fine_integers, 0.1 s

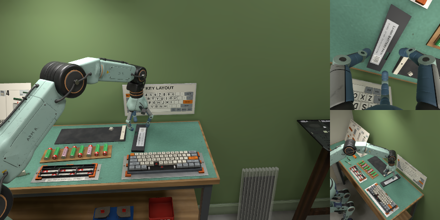R 563 -253 79, -1 0 -100, -3 100 0, 70, tips 0 -43 147, 37 22 147, -37 21 147. Base. Camera -372 -505 716, 86 11 -50, 14 -99 1
56267,-25311,7932,418,-31345,18,6976,0,-4277,14706,3737,2151,14676,-3699,2144,14697,0,0,0

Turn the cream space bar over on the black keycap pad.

58330,-21523,5632,2744,-31268,-96,6994,0,-4241,14703,3753,2151,14670,-3704,2155,14690,-3,4,0
